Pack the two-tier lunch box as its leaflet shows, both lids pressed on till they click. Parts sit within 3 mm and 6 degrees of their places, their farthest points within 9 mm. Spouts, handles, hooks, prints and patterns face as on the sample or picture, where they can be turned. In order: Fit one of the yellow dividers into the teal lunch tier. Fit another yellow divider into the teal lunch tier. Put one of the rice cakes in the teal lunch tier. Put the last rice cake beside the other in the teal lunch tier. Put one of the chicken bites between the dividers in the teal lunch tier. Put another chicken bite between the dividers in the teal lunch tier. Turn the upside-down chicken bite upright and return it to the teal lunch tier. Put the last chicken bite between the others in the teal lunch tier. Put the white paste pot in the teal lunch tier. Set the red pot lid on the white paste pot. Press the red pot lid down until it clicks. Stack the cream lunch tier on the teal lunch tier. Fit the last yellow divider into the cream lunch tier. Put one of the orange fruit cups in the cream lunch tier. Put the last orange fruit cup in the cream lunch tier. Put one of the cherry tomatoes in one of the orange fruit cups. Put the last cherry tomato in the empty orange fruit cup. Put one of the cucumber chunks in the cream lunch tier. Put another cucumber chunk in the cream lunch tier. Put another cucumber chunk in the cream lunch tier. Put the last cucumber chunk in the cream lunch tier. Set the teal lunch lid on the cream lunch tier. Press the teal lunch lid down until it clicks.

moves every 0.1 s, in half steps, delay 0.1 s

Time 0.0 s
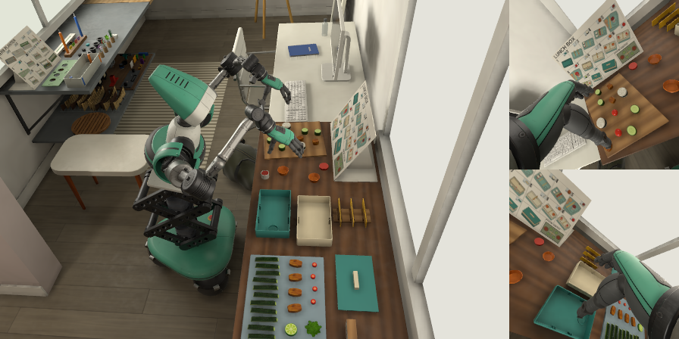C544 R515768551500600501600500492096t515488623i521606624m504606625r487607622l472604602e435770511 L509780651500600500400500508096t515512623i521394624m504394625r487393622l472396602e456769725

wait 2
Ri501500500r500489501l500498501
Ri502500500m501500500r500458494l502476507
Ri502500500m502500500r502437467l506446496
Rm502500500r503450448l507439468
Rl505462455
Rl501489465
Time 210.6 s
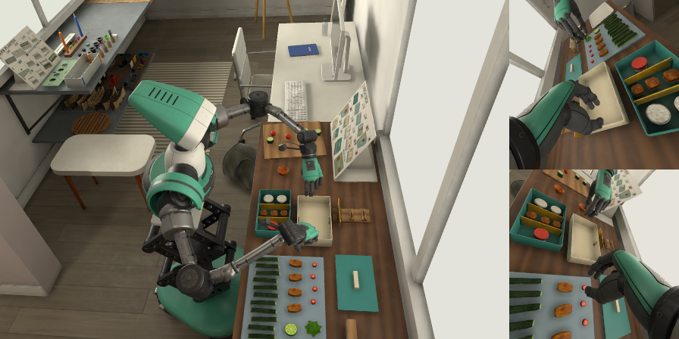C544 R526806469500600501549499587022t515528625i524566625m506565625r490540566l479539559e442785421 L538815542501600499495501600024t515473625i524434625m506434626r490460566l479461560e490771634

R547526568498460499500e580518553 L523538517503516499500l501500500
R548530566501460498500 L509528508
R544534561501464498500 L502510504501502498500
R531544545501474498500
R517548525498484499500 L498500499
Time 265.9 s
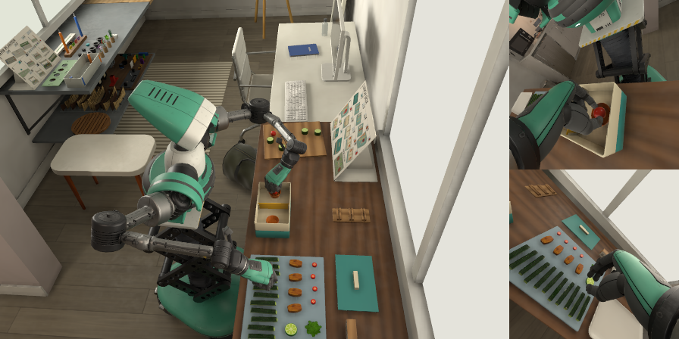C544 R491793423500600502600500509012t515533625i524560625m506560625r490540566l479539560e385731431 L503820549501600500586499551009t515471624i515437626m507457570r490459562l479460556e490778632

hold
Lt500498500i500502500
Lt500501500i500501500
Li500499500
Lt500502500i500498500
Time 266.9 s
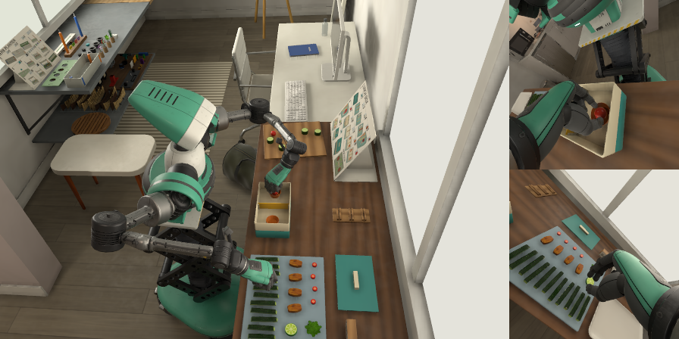C544 R491793423500600502600500509012t515533625i524560625m506560625r490540566l479539560e385731431 L503820549501600500586499551012t515473625i515434626m507457571r490459563l478460557e490778632

Lm500500502r500500502
Li500500499l500500501
Li500501499m500500502
Lr500500501l500501501
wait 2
L500472504500498500500e501482506
L500446514500496500500t500503500i500497500e498472515
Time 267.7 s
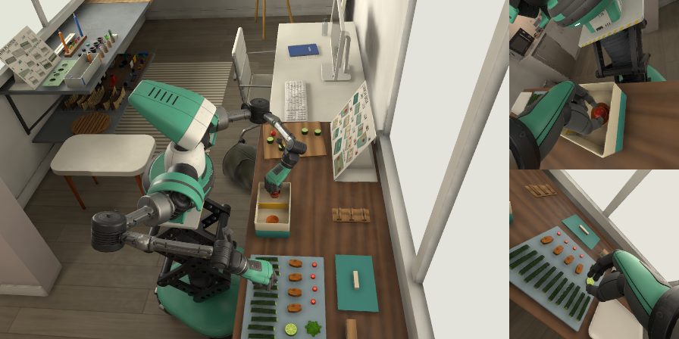C544 R491793423500600502600500509012t515533625i524560625m506560625r490540566l479539560e385731431 L503820549501600500586499551012t515472625i515435625m507457574r490459566l478461559e490778632

L502442546500488500500t500508500i500492500e478474543
L501456577500478500500e456482569
L501476600499472502500e436488587
L501496607499470502500e424494587
L503506608499470502500e415492581
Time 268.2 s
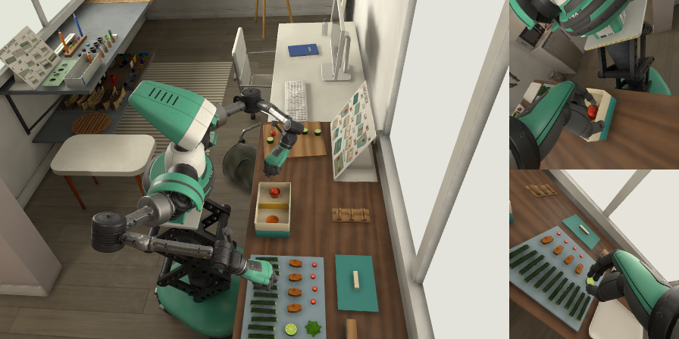C544 R491793423500600502600500509012t515533625i524560625m506560625r490540566l479539560e385732431 L503809566501600500576500565023t515480625i515427625m507457574r490459566l478461559e482773645

L503506608500470500500
L501506607502470501500
L501506607502470501500
L503506608499470502500
L503506608499470502500
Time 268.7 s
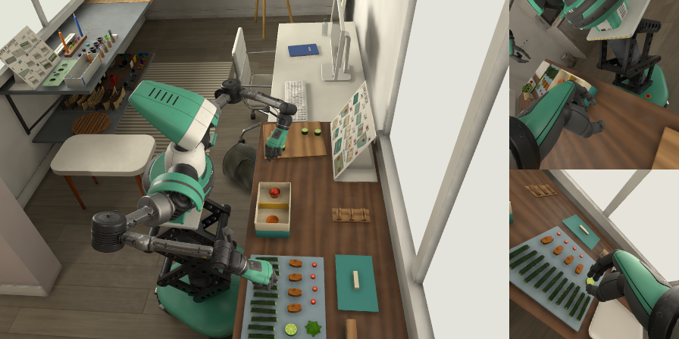C544 R491793423500600502600500509012t515533625i524560625m506560625r490540566l479539560e385732431 L504811594501600499555500583023t515480625i515427625m507457574r490459566l478461559e458770663

L503506608500468500500
L503506608502468501500
L503506608500470500500
L501506607500470500500
L503506608500470500500
